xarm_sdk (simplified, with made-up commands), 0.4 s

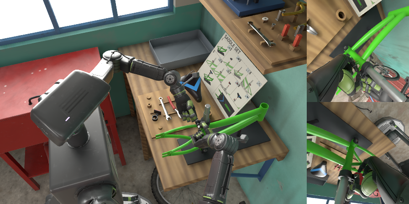R 474 111 989, -4 99 -13, -22 -13 -97, 7, tips 17 31 106, 18 63 108, 6 44 69, -10 41 60, -21 40 55. L 474 139 990, 1 -99 -11, -33 -11 94, 2, tips 17 -34 107, 19 -58 108, 6 -44 68, -10 -42 60, -21 -41 55. Base. Camera 153 -462 1898, 14 64 -75, 96 -28 -5
right.set_servo_cartesian([473.6, 110.9, 988.6, -97.5, 12.9, 0.5])
right.set_gripper_position(59)
right.move_thumb(17.3, 31.5, 105.9)
right.move_index(17.7, 62.5, 108.3)
right.move_middle(6.3, 43.6, 68.7)
right.move_ring(-9.6, 40.7, 59.8)
right.move_little(-21.5, 39.7, 54.8)
left.set_servo_cartesian([474.4, 138.9, 989.6, 96.7, -19.1, -1.5])
left.set_gripper_position(15)
left.move_thumb(17.3, -33.9, 106.6)
left.move_index(18.8, -57.5, 107.8)
left.move_middle(6.4, -43.7, 67.7)
left.move_ring(-9.8, -41.8, 60.5)
left.move_little(-21.1, -40.5, 54.6)
base.move(0.0, 0.0, 0.0)

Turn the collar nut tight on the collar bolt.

right.set_servo_cartesian([476.3, 111.5, 986.7, -97.4, -36.2, 0.6])
right.set_gripper_position(33)
right.move_thumb(17.3, 35.3, 106.4)
right.move_index(17.9, 59.1, 108.4)
right.move_middle(6.3, 43.6, 74.2)
right.move_ring(-9.5, 39.9, 66.4)
right.move_little(-21.0, 38.6, 59.4)
left.set_servo_cartesian([474.7, 139.3, 989.4, 96.6, -19.0, -1.4])
left.set_gripper_position(0)
left.move_thumb(17.8, -36.4, 105.8)
left.move_index(18.4, -54.7, 106.7)
left.move_middle(6.3, -43.8, 67.0)
left.move_ring(-9.8, -41.8, 60.6)
left.move_little(-20.7, -40.5, 54.6)
base.move(0.0, 0.2, 0.0)
